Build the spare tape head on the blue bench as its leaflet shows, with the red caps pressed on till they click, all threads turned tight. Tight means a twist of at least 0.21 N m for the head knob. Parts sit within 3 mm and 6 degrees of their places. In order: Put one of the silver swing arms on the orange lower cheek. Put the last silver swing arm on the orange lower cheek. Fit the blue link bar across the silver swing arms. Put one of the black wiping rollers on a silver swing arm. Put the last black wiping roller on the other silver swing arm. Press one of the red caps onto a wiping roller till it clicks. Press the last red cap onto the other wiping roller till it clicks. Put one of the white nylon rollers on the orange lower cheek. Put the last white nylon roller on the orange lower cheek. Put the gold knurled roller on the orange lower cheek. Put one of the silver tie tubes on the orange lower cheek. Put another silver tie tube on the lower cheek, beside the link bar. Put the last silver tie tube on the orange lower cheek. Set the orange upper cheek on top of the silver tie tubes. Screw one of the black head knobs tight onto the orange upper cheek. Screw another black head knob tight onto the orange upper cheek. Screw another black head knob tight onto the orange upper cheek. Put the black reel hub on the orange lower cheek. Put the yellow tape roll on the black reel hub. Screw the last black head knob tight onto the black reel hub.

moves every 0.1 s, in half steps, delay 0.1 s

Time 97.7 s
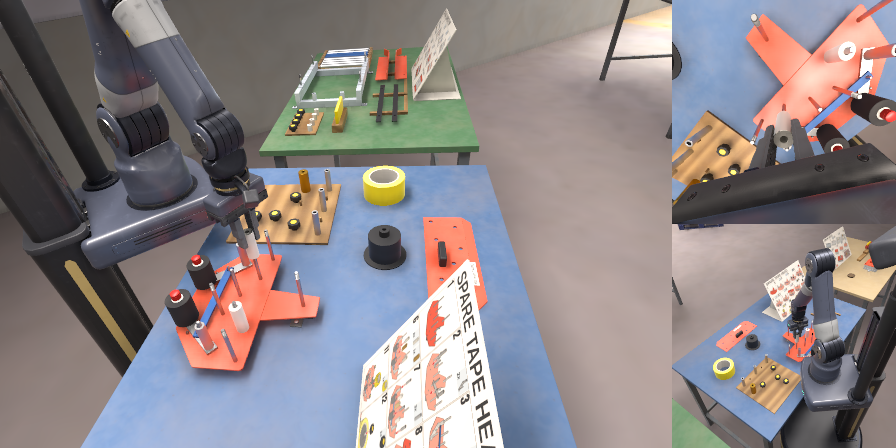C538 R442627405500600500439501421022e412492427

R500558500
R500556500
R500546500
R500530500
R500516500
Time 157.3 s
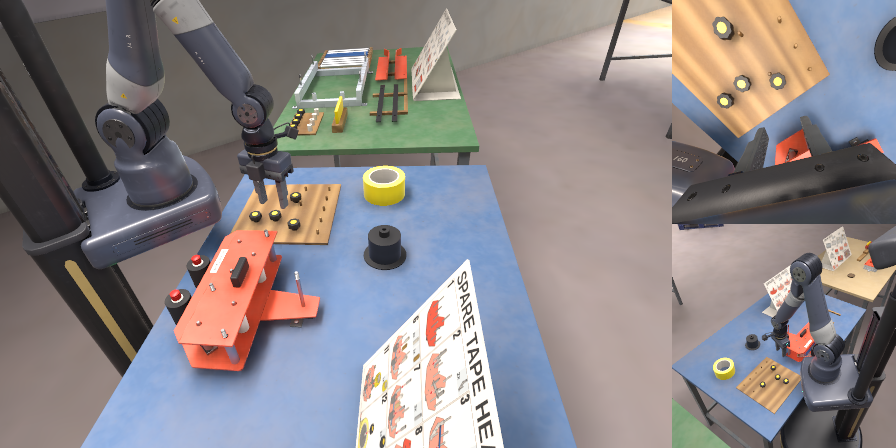C538 R449630444499600500588501453048e419492447

R519538601503518499500
R519540601503518499500
R519540601503518499500
R518538594503518499500
R515538574501514498500
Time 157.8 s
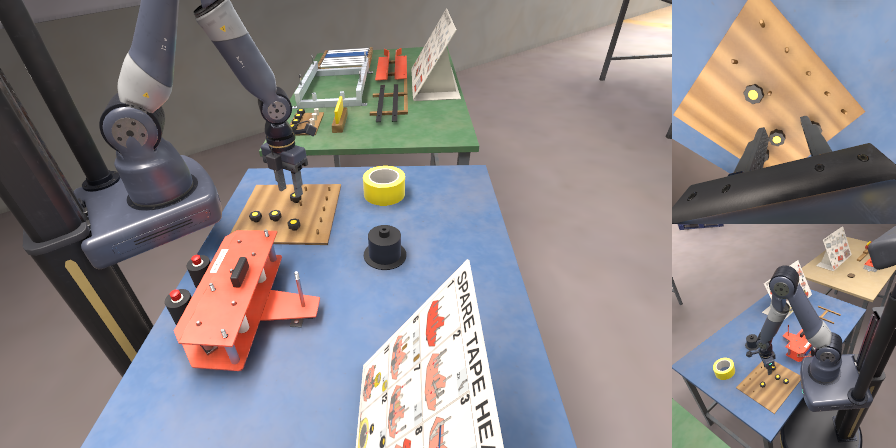C538 R454640472499600500579500438048e432501465

R508532549501508498500
R503518524502504501500
hold
hold
hold
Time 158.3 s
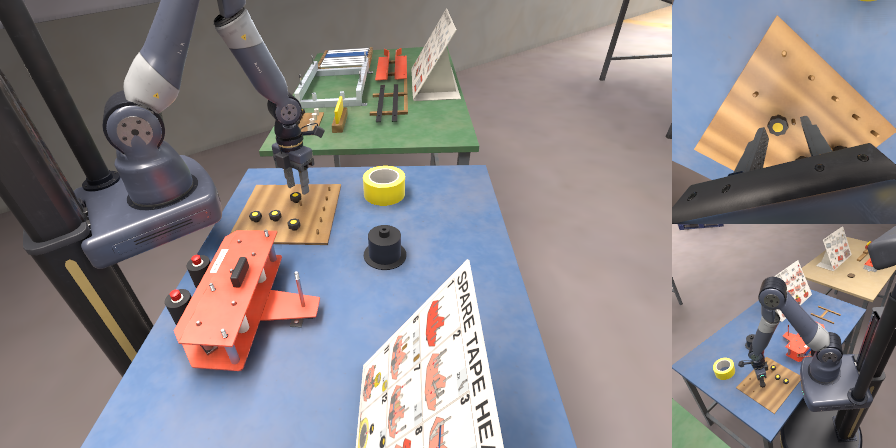C538 R457647483499600500574500432048e437506474

hold
hold
R499498497
hold
hold
hold
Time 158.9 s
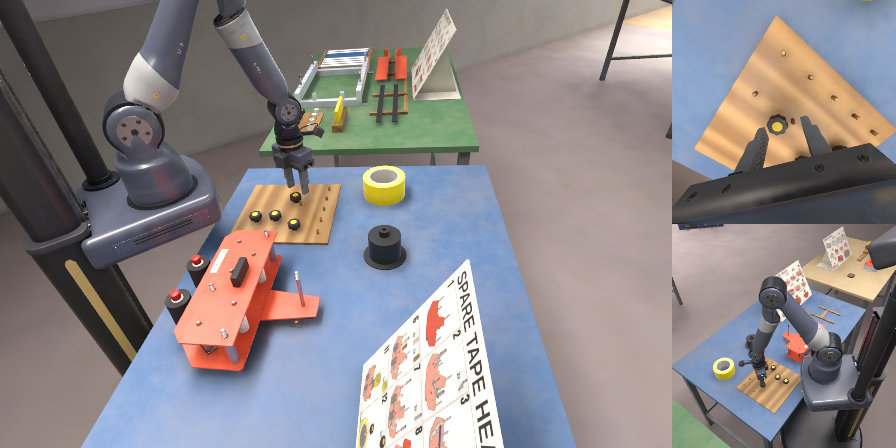C538 R457647483499600500574501432048e436506474

B497500500
B487500500
B472499500
R496498495 B458499500
B450499501
B447499501
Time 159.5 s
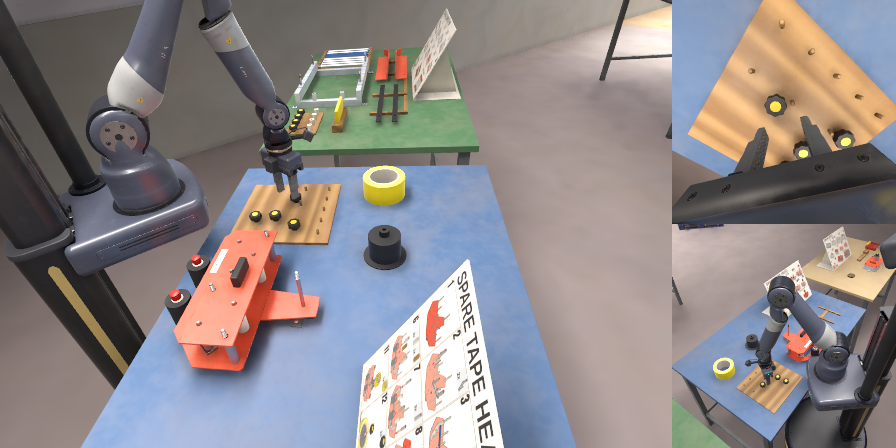C538 R447647477499600500574501432048e427506467

B450499500
B460499500
R502500501 B475499500
hold
R504502502500500500500
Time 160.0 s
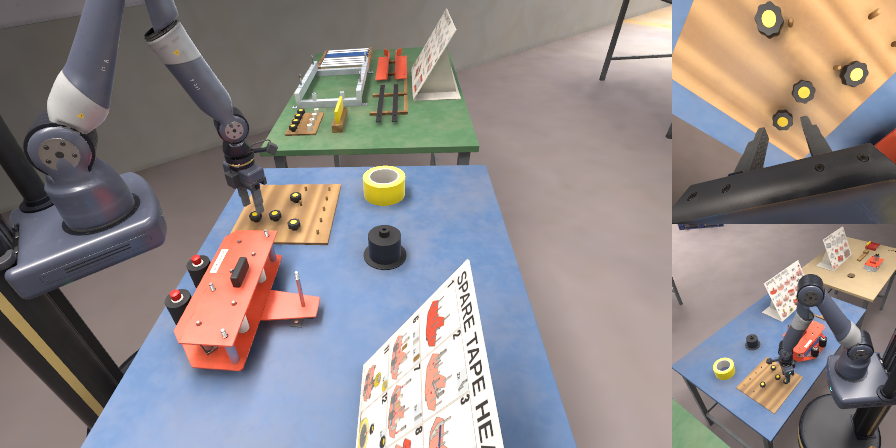C538 R427646464500600500574501433048e408506454

hold
hold
R498502499
R499522502
R500540504
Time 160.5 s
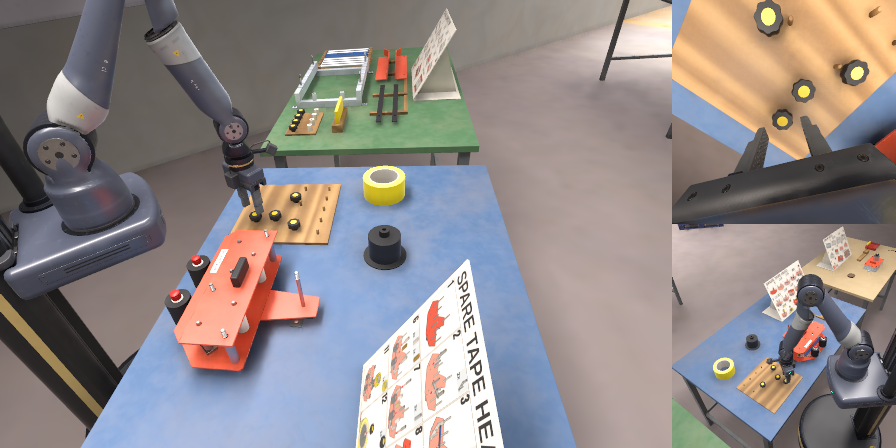C538 R428647464500600500574501433048e408507454

R500540504
R500530500
R499516497
hold
hold
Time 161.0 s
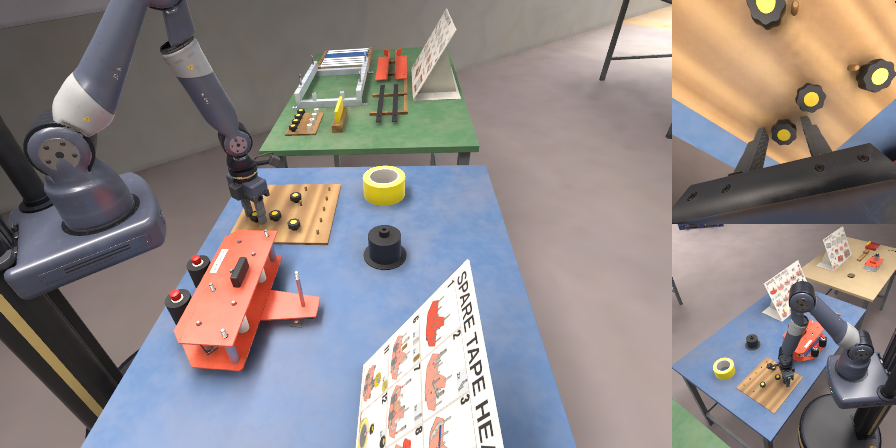C538 R428656465499600500574501433048e415514458

R500498500500500500460
R500500500500500500460
R498500499500500500460
R498500499500500500462
hold
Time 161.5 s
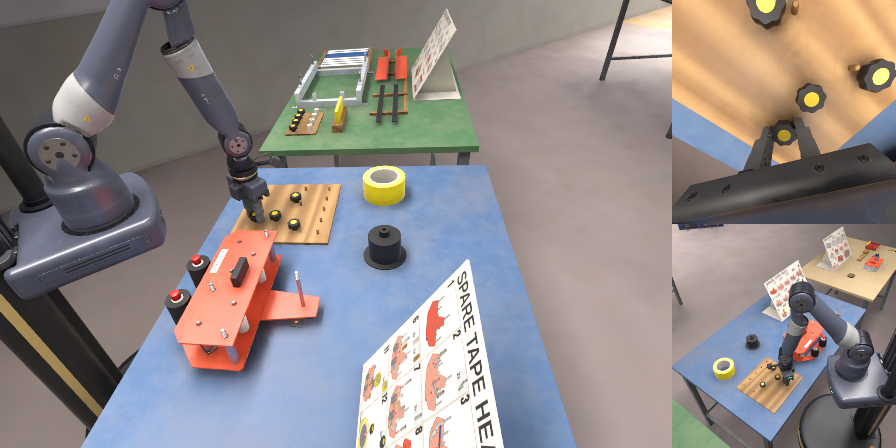C538 R428656465499600500574501433031e415514458

hold
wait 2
R499468497
R501436494
R501424473501498498500
R501430446500496500500
